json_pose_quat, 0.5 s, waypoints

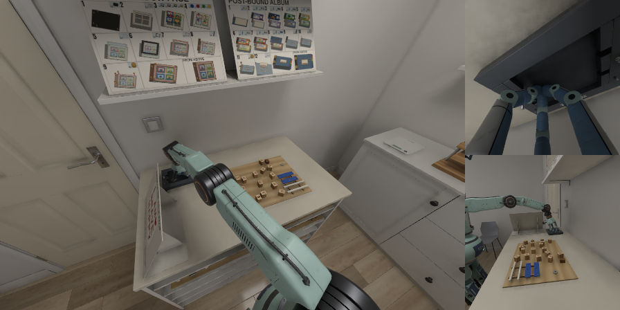R 750 202 28, 33 -5 -94, 84 48 26, 0, tips 0 -8 145, 6 4 147, -6 4 147. Base. Camera 47 177 722, 70 -29 -65, -39 -92 0
{"arm": {"position": [0.750, 0.202, 0.028], "rotation": [0.154, 0.507, 0.846, 0.064], "gripper": 0.000, "thumb": [0.000, -0.008, 0.145], "index": [0.006, 0.004, 0.147], "middle": [-0.006, 0.004, 0.147]}, "base": [0.000, 0.000, 0.000]}

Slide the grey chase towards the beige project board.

{"arm": {"position": [0.750, 0.175, 0.027], "gripper": 0.017, "thumb": [0.000, 0.014, 0.132], "index": [-0.023, -0.013, 0.122], "middle": [0.023, -0.013, 0.122]}, "base": [0.000, 0.000, 0.002]}
